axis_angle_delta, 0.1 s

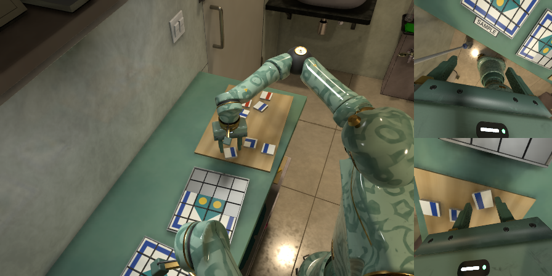R 510 -278 895, 0 1 -100, 96 29 0, 52. L 477 250 1087, 1 0 -100, 1 -100 0, 110. Base. Camera 391 454 1801, 17 -64 -75, -98 -18 -8

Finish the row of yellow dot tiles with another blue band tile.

right position: 0.1 0.0 -0.4
left position: 0.0 0.0 0.0
base: 0.0 0.0 0.0
